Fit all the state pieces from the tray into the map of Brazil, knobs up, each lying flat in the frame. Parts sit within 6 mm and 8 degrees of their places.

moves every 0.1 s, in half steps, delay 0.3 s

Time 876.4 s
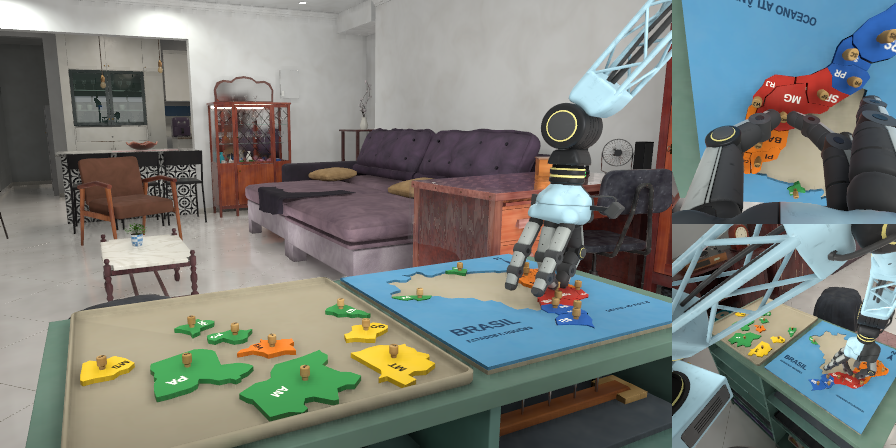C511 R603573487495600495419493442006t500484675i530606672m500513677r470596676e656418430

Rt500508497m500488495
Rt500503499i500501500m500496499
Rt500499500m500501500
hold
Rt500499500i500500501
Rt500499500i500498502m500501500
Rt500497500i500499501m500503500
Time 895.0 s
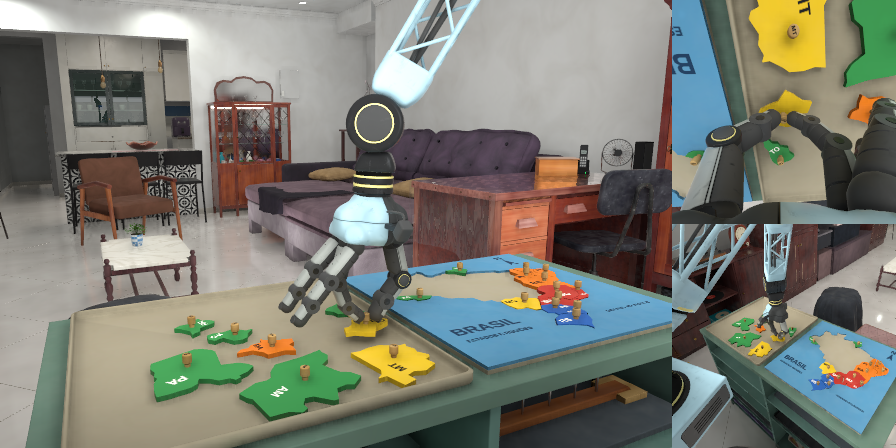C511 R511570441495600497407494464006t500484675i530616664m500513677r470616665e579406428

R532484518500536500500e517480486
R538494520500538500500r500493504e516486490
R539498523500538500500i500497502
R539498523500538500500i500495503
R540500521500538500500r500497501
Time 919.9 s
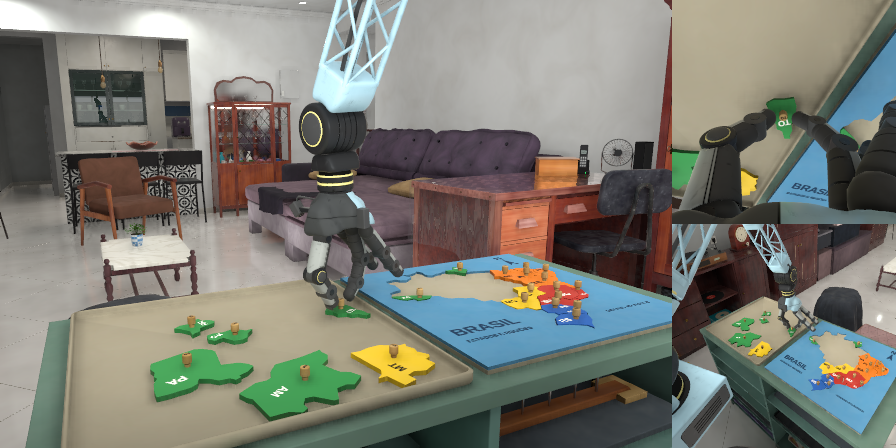C511 R502572466504600504568494573021t500477676i530625657m500521678r470623659e537409406

Rt500503500m500497500r500502498
Rt500505500m500496500
Rm500496500
Rt500505500m500496500
Rt500505500m500496500
Rt500501500m500499500
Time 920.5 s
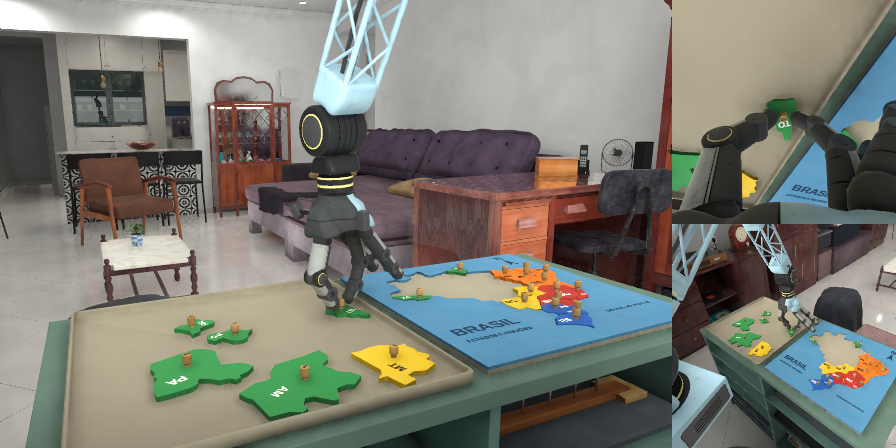C511 R502573466504600504568495573014t500480676i530625657m500518678r470622660e537410406

Rt500503499i500498501m500495498r500502498
Rt500506497i500493506m500488495r500499501
Rt500511495i500493506m500483492r500494504
Ri500492506m500485494r500492506
R500492500i500492506m500485494r500492506
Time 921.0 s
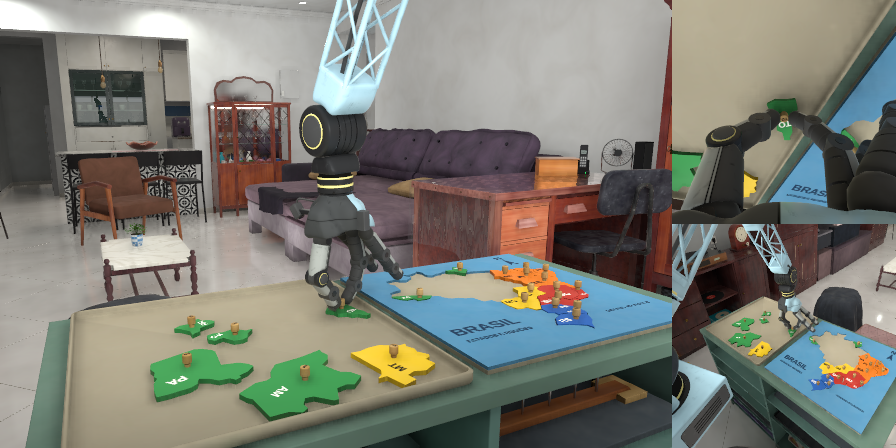C511 R502573466504600504568494573008t500483676i530622659m500515677r470621660e537410406

R500476500i500492506r500492505
R504462501500496500500i500492505r500492505
R508456502500490500500i500492505r500492505
R515460505500480500500i500492505r500492505
R526470510500468500500i500492505r500492505
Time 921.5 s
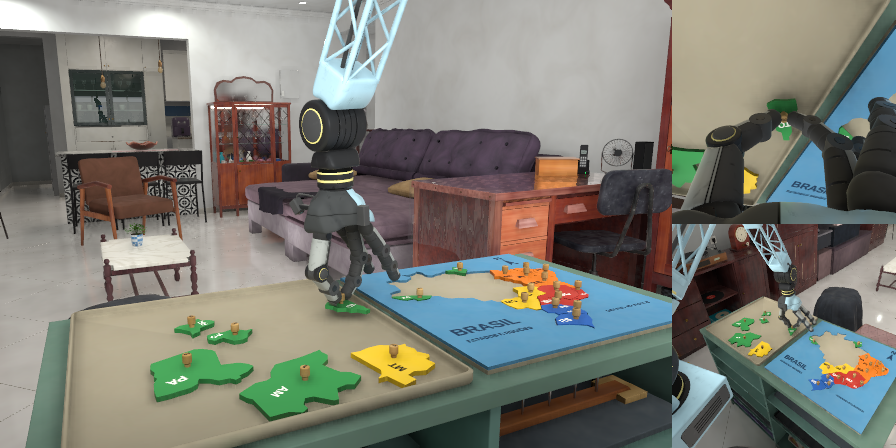C511 R502570466504600504568495573006t500484675i530612667m500514677r470610668e537408405

R537482516500462500500i500492504r500494503
R543492518498462499500
R545498516498462499500i500495502r500498501
R547500517500462500500i500496502r500497501
R547500519500462500500
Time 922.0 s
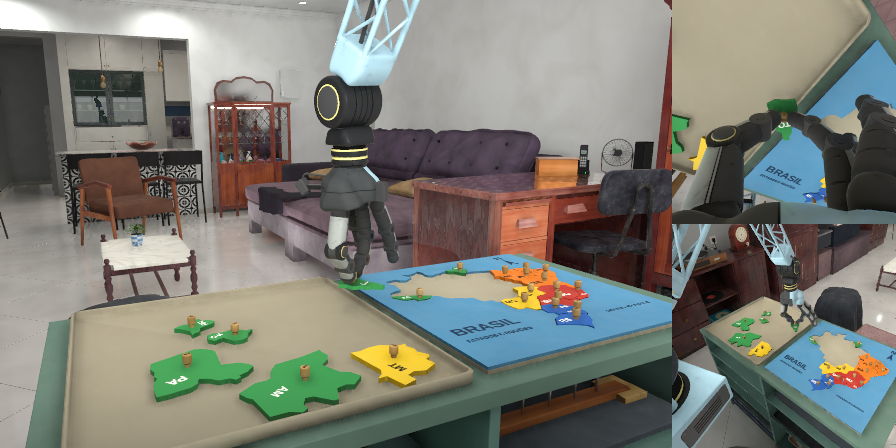C511 R509562469502600505544494590006t500484675i530598675m500514677r470599675e548401407

R545500516500462500500
R545500518500462500500
R547500519500464500500
R547500517500464500500e556498528
R547500517500462500500e559498527
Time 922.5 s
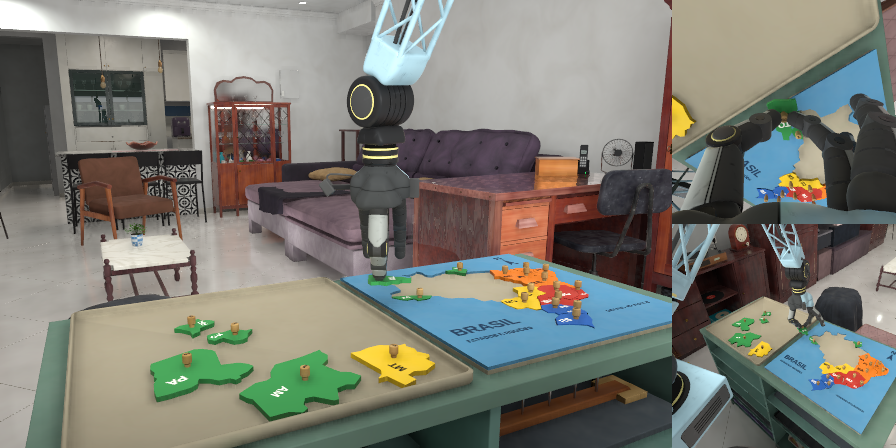C511 R520562473501600506513494599006t500484675i530594676m500514677r470595676e558399412

R547500519500462500500
R545500518500462500500
R545500518500462500500
R547500517500462500500
R547500517498462499500
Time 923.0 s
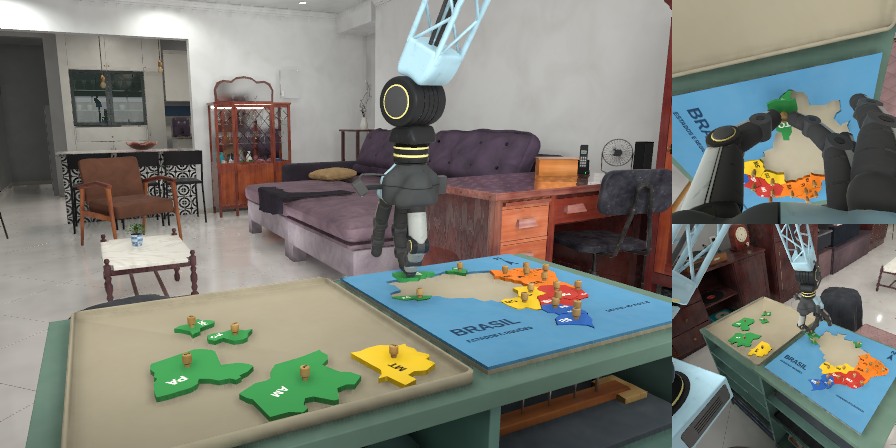C511 R534562478499600506474494596006t500484675i530594677m500514677r470595676e575398420

R545500518498462499500
R545500518499462502500
R547500517499462502500
R547498517500462500500
R545500518500462500500
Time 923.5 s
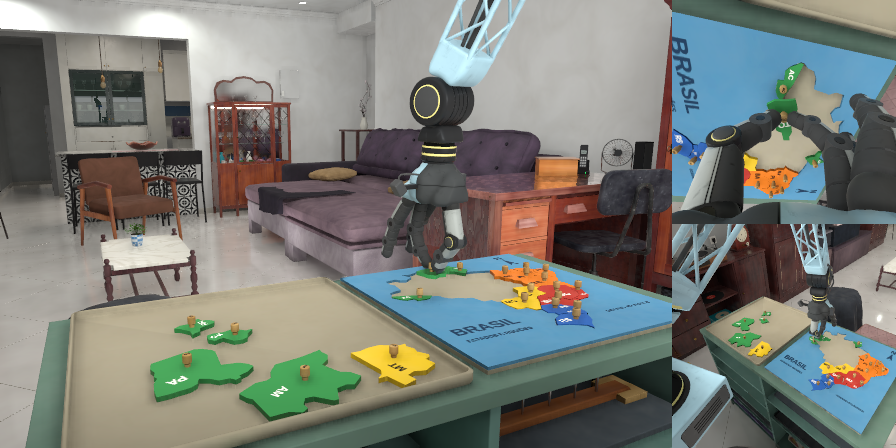C511 R546562483497600504441495581006t500484675i530594677m500514677r470595676e590399425

R545500518500462500500
R547500519500462500500
R547500517500464500500
R545500516500462500500
R545500518500462500500
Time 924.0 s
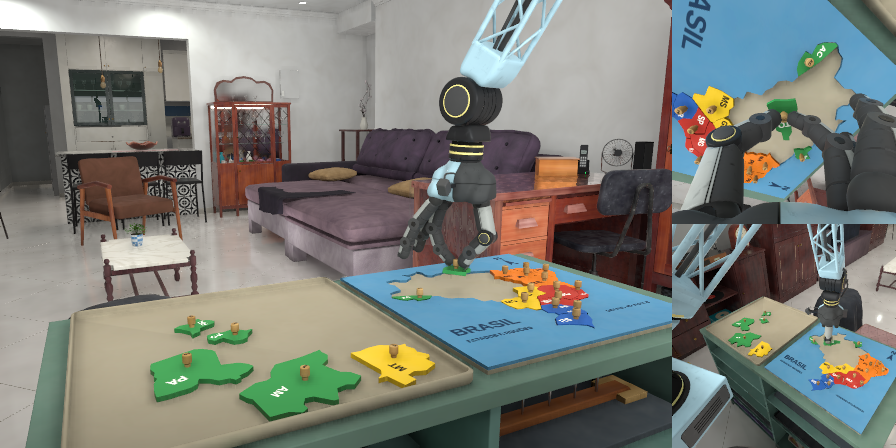C511 R558562487495600503416494555006t500484675i530594677m500514677r470595676e605401429

R545500518500462500500
R545500518500462500500e560518508
R545500518500462500500e561518506
R547502517500462500500
R545506518500462500500
